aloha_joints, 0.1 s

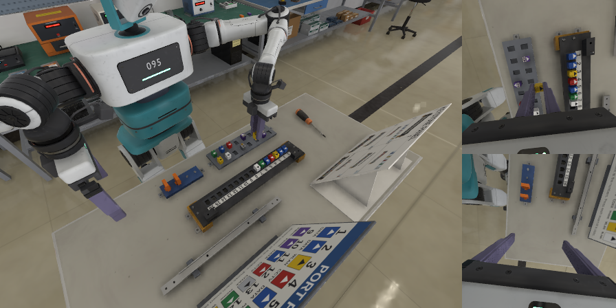R joints 121 67 -98 118 -70 102 -30, 365 -297 248, 0 0 -100, 99 -12 0, 128. L joints 103 55 -108 120 -87 80 -34, 389 229 97, -1 0 -100, 99 -12 -1, 21. Torso joints 344. Base. Camera 750 -260 679, -47 45 -76, 70 71 -1
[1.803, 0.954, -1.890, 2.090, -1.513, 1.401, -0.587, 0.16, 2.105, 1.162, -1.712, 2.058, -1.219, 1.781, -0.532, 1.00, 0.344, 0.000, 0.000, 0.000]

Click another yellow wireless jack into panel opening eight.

[1.774, 0.790, -1.865, 1.962, -1.494, 1.379, -0.552, 0.00, 2.103, 1.163, -1.713, 2.059, -1.220, 1.779, -0.532, 1.00, 0.345, 0.000, 0.000, 0.000]
